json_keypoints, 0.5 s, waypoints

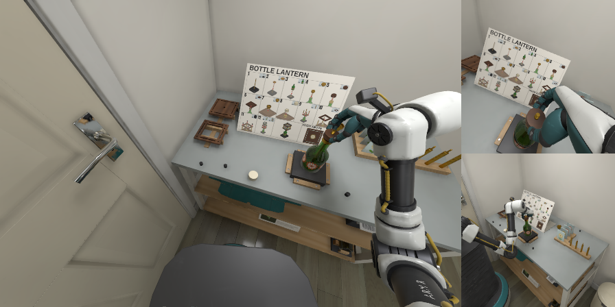R 510 -290 941, 10 31 -95, 97 -26 1, 37, tips 15 21 124, 24 71 126, 6 73 125, -10 43 56, -22 42 51. Base. Head 4 46. Camera 137 1 1320, 59 5 -81, 7 -100 -1
{"arm": {"points": [497.9, -326.5, 1054.5, 482.2, -282.4, 940.4, 536.9, -297.2, 941.3], "thumb": [14.7, 20.6, 124.2], "index": [23.7, 71.4, 125.9], "middle": [5.8, 73.1, 124.8], "ring": [-10.0, 43.3, 55.6], "little": [-21.9, 42.0, 50.9]}, "base": [0.0, 0.0, 0.000], "head": [0.067, 0.802]}

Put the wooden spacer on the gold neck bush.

{"arm": {"points": [498.4, -326.8, 1045.7, 490.1, -284.6, 931.7, 530.3, -295.5, 932.4], "thumb": [16.8, 39.6, 119.7], "index": [22.7, 58.4, 122.9], "middle": [6.4, 66.5, 122.8], "ring": [-10.3, 42.8, 55.7], "little": [-21.2, 41.2, 51.6]}}
